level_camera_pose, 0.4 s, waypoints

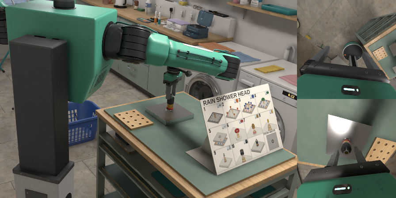R 165 711 1659, 0 100 0, -53 0 -85, 51. L -407 431 1857, 0 100 0, 96 0 -27, 110. Base. Camera 837, 3 41 91, 100 -7 0
R541678665500600500447500415051 L398608714500600500596500473110 B500500500

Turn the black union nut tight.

R539661660500600500451500413051
